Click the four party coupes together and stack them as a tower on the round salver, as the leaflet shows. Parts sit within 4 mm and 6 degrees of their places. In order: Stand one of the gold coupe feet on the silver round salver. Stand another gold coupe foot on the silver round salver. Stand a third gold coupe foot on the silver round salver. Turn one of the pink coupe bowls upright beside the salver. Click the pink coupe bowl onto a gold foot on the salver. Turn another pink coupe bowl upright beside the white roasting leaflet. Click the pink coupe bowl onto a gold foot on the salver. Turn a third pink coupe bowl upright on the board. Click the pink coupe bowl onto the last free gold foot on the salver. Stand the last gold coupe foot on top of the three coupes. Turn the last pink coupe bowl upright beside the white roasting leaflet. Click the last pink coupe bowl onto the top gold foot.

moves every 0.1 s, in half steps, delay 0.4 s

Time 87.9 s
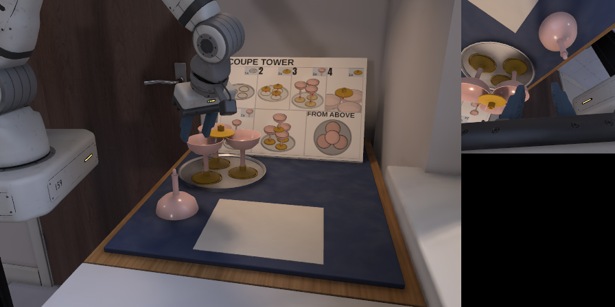C521 R482566442473585545415501447039e432448435

R482544495521508510500
R487528506514506507500
R494512506
R498504504
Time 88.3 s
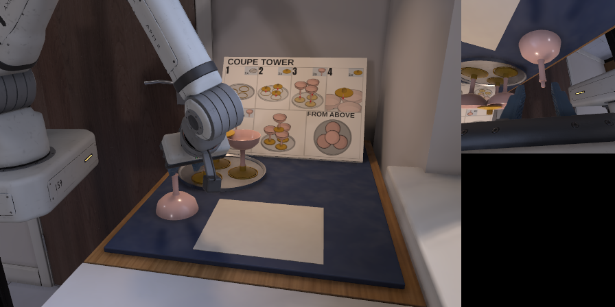C521 R477578429468565569410500457039e446463416

hold
hold
R495508510
R491516523
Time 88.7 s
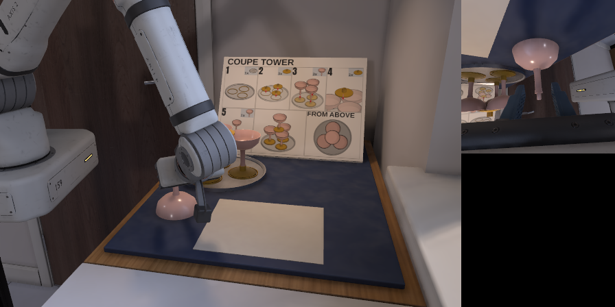C521 R474584429468557575408500461039e451470409

R487524532
R487526535500500500488
R488524529
R490516521
